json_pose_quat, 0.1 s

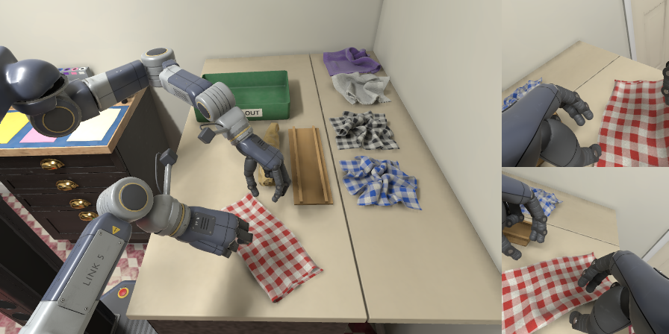R 506 -28 97, 11 32 -94, 98 -17 5, 34, tips 15 22 125, 23 72 125, 6 71 125, -10 40 66, -22 38 60. L 582 88 93, 1 -29 -96, -95 31 -10, 34, tips 15 -22 124, 24 -72 125, 6 -71 125, -10 -40 66, -21 -40 59. Base. Camera 602 -388 641, -7 71 -70, 100 4 -7
{"right": {"position": [0.506, -0.028, 0.097], "rotation": [0.089, -0.751, -0.638, -0.146], "gripper": 0.034, "thumb": [0.015, 0.022, 0.125], "index": [0.023, 0.072, 0.125], "middle": [0.006, 0.071, 0.125], "ring": [-0.010, 0.040, 0.066], "little": [-0.022, 0.038, 0.060]}, "left": {"position": [0.582, 0.088, 0.093], "rotation": [0.083, 0.576, -0.804, 0.124], "gripper": 0.034, "thumb": [0.015, -0.022, 0.124], "index": [0.024, -0.072, 0.125], "middle": [0.006, -0.071, 0.125], "ring": [-0.010, -0.040, 0.066], "little": [-0.021, -0.040, 0.059]}, "base": [0.000, 0.000, 0.000]}

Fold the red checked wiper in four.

{"right": {"position": [0.493, -0.006, 0.091], "rotation": [0.083, -0.772, -0.613, -0.143], "index": [0.024, 0.072, 0.126], "little": [-0.021, 0.038, 0.060]}, "left": {"position": [0.570, 0.100, 0.091], "rotation": [0.094, 0.525, -0.838, 0.111], "index": [0.024, -0.071, 0.126], "little": [-0.021, -0.040, 0.060]}}
